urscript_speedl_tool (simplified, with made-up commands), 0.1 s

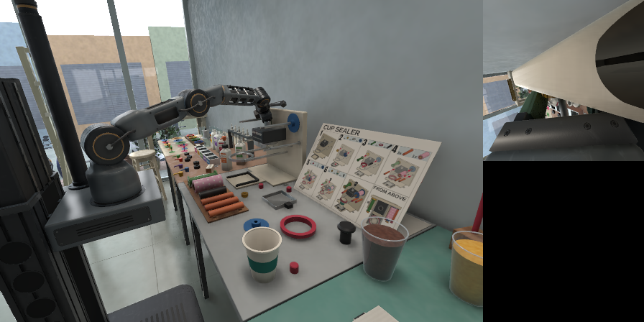R 113 180 1203, 17 63 76, 29 71 -65, 60. Base. Camera 452, -2 32 95, 100 7 0

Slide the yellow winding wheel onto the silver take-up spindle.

speedl(in_tool([0.000, 0.000, 0.000, 0.00, 0.00, 0.00]), a=5)
rq_move(125)
set_base([0.000, 0.000, 0.00])
